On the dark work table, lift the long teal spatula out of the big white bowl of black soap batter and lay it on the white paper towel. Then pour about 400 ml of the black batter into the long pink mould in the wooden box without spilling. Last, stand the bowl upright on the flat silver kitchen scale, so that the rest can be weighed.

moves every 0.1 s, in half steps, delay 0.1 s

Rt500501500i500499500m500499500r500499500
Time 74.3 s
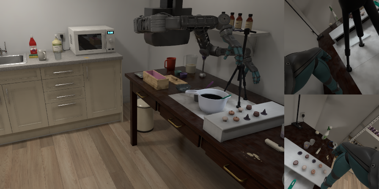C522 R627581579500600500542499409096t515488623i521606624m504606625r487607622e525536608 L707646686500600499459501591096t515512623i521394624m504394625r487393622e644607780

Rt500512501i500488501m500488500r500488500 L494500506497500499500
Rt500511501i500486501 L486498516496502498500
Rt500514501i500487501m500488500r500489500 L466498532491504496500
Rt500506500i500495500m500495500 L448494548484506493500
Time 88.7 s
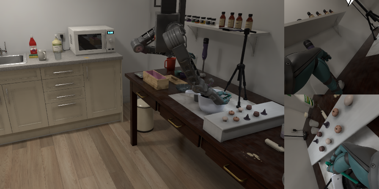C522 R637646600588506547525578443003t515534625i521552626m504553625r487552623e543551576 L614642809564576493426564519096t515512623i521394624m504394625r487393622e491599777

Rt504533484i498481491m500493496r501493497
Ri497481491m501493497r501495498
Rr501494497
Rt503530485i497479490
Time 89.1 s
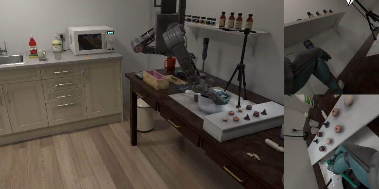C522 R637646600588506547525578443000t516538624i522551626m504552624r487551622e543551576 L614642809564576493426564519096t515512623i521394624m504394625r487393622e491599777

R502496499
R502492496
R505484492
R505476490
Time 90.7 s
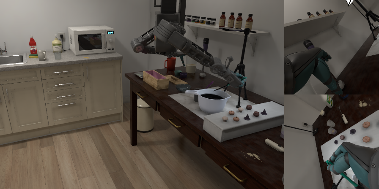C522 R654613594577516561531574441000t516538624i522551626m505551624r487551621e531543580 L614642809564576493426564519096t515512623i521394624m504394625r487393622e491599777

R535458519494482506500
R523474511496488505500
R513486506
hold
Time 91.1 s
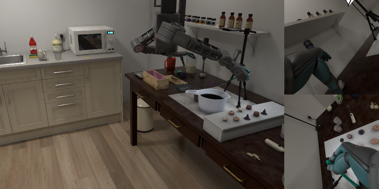C522 R660605598569522569535573442000t516538624i522551626m505551624r487551621e534545578 L614642809564576493426564519096t515512623i521394624m504394625r487393622e491599777

hold
Ri497479489m500495497r501494497
hold
hold
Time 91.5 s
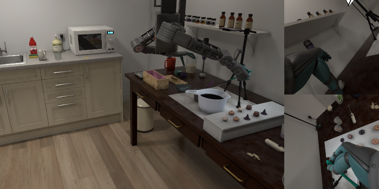C522 R661605598569522569535573442000t516538624i521550625m505551624r487551621e535544578 L614642809564576493426564519096t515512623i521394624m504394625r487393622e491599777

hold
hold
hold
hold
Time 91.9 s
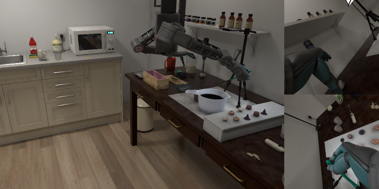C522 R661605598569522569535573442000t516538624i521550625m505551624r487550621e535544578 L614642809564576493426564519096t515512623i521394624m504394625r487393622e491599777

hold
hold
hold
hold
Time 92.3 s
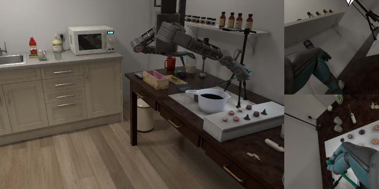C522 R661605598569522569535573442000t516538624i521550625m505551624r487550621e535544578 L614642809564576493426564519096t515512623i521394624m504394625r487393622e491599777

Rt502530485m500496498r502493497
hold
hold
R509500506497496502500
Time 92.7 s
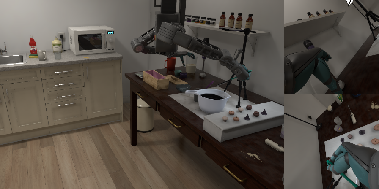C522 R661605598569522569535573442000t516538624i521550625m505552624r488550621e535544578 L614642809564576493426564519096t515512623i521394624m504394625r487393622e491599777

R519502512495490503500
R535506523491482505500
R548508532487476506500
R559508539483472506500
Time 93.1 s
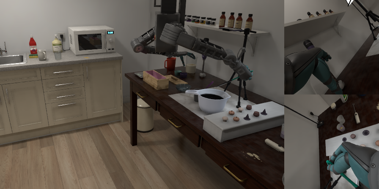C522 R665606601562527574538571441000t516538624i521550625m505552624r488550621e539546577 L614642809564576493426564519096t515512623i521394624m504394625r487393622e491599777

R562510540483470506500
R561510542483468506500
R561508542481468507500
R563508541481470507500
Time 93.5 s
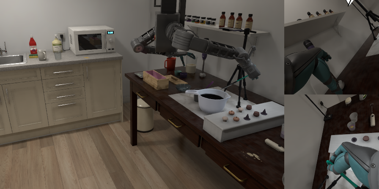C522 R677609610543540581549566443000t516538624i521550625m505552624r488550621e554553574 L614642809564576493426564519096t515512623i521394624m504394625r487393622e491599777

R563510541481470507500
R561512542483470506500m500496499
R561512542483470506500
R558514545481470507500
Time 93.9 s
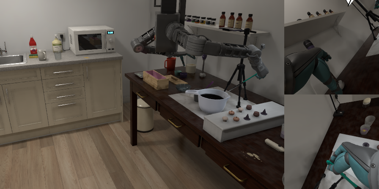C522 R689612618522552583558561446000t516538624i521550625m505552624r488550622e573561576 L614642809564576493426564519096t515512623i521394624m504394625r487393622e491599777

R550518547480470505500
R537528553480470503500
R522540555479470501500e559510527
R514546557478470502500
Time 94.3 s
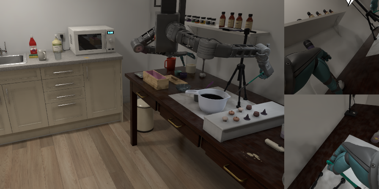C522 R698617628502564577568556452000t516538624i521550625m505551625r488550622e590566582 L614642809564576493426564519096t515512623i521394624m504394625r487393622e491599777

R511546557478472502500
R510550555479472501500
R508556551480474503500
R507564538483480503500
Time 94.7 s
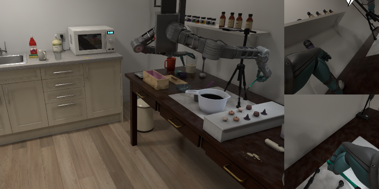C522 R700627639486574565576550459000t516538624i521550625m505551625r488550622e600569588 L614642809564576493426564519096t515512623i521394624m504394625r487393622e491599777

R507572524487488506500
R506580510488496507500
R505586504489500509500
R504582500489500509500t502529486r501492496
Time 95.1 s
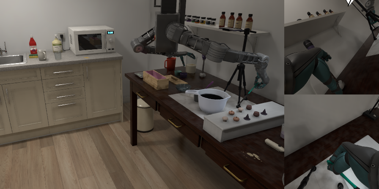C522 R701643643478579557577550461000t516538623i521550625m505552625r488550622e608574595 L614642809564576493426564519096t515512623i521394624m504394625r487393622e491599777

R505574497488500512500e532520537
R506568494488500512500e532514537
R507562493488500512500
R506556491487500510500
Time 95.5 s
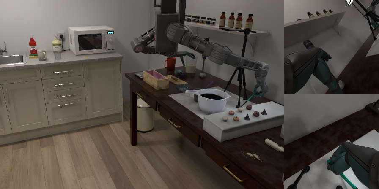C522 R702659642471581551573553457000t516539623i521550625m505551625r487550621e614578602 L614642809564576493426564519096t515512623i521394624m504394625r487393622e491599777

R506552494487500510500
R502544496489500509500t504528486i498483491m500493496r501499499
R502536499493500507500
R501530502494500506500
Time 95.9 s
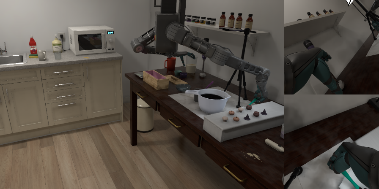C522 R702669641465583544569555453000t514544622i521549625m505550624r489545619e619582610 L614642809564576493426564519096t515512623i521394624m504394625r487393622e491599777

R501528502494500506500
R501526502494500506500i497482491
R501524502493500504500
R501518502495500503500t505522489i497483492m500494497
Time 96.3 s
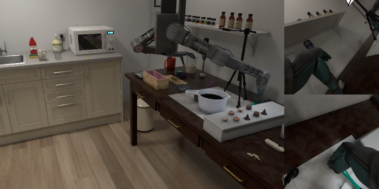C522 R702675641461583541567556451000t514545621i522549625m504550624r489547620e622585616 L614642809564576493426564519096t515512623i521394624m504394625r487393622e491599777

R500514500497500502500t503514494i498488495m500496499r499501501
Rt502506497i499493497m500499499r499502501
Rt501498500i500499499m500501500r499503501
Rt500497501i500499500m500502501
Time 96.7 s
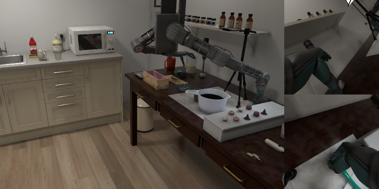C522 R702677641460583539566556450000t514543622i522550625m504550624r488548620e623587619 L614642809564576493426564519096t515512623i521394624m504394625r487393622e491599777

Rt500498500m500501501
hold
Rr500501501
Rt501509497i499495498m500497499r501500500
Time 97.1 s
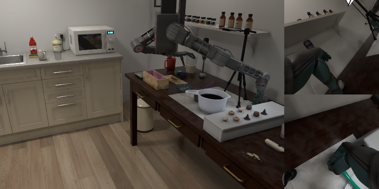C522 R702677641460583539566556450000t514540623i522550626m504551625r487550621e623587619 L614642809564576493426564519096t515512623i521394624m504394625r487393622e491599777

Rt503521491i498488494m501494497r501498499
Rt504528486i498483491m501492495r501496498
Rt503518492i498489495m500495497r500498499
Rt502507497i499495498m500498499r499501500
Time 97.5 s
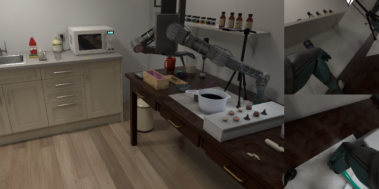C522 R702677641460583539566556450000t513546621i521548625m504550624r488548620e623587619 L614642809564576493426564519096t515512623i521394624m504394625r487393622e491599777

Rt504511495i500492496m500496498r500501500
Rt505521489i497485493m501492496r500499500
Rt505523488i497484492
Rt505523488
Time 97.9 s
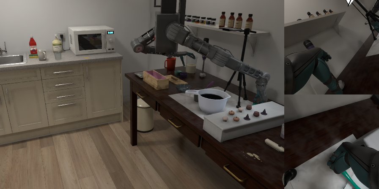C522 R702677641460583539566556450000t512547620i521548625m504551625r488549620e623587619 L614642809564576493426564519096t515512623i521394624m504394625r487393622e491599777

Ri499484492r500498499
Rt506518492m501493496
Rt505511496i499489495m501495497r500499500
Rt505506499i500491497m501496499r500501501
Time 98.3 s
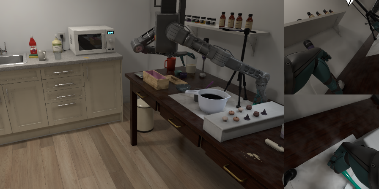C522 R702677641460583539566556450000t512547621i520548624m503551625r488548620e623587619 L614642809564576493426564519096t515512623i521394624m504394625r487393622e491599777

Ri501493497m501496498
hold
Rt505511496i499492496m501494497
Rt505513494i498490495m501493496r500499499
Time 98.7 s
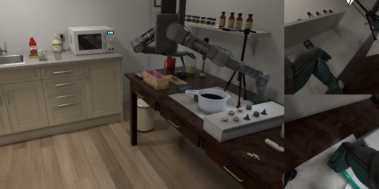C522 R702677641460583539566556450000t512546622i522549625m504552625r488549621e623587619 L614642809564576493426564519096t515512623i521394624m504394625r487393622e491599777

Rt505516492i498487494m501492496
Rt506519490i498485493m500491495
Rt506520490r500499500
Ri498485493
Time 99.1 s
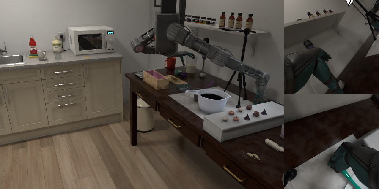C522 R702677641460583539566556450000t512548621i521548624m504552626r488548620e623587619 L614642809564576493426564519096t515512623i521394624m504394625r487393622e491599777

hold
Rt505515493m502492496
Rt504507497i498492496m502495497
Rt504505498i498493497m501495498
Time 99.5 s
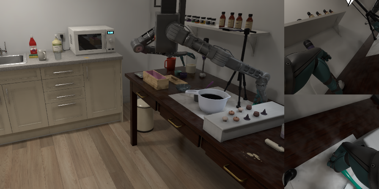C522 R702677641460583539566556450000t512548621i522546624m503552625r488548621e623587619 L614642809564576493426564519096t515512623i521394624m504394625r487393622e491599777

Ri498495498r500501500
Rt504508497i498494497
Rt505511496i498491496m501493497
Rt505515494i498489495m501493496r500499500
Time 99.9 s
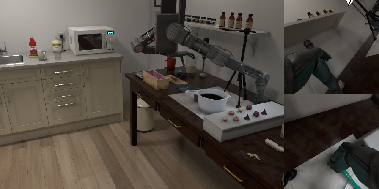C522 R702677641460583539566556450000t512547621i521548625m503552626r488549621e623587619 L614642809564576493426564519096t515512623i521394624m504394625r487393622e491599777

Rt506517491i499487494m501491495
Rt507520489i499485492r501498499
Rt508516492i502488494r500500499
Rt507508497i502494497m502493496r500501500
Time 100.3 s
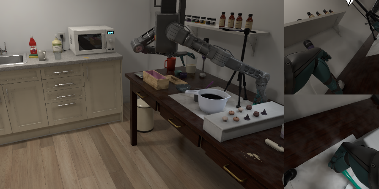C522 R702677641460583539566556450000t510548621i519546623m503553626r488547620e623587619 L614642809564576493426564519096t515512623i521394624m504394625r487393622e491599777

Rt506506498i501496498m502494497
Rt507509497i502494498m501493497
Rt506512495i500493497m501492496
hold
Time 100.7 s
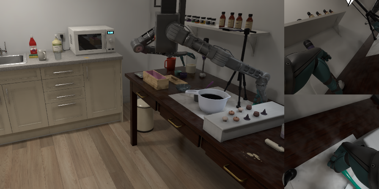C522 R702677641460583539566556450000t511548621i521546624m503553626r488549620e623587619 L614642809564576493426564519096t515512623i521394624m504394625r487393622e491599777

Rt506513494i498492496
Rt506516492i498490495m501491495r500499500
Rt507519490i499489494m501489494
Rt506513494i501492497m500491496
